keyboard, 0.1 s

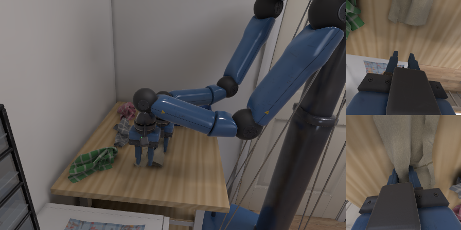R -16 569 827, 0 100 0, -99 0 15, 30. L -66 491 634, 0 100 0, 100 0 -10, 30. Base. Camera 583, 3 44 90, 100 -6 0

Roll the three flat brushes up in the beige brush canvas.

R> x5
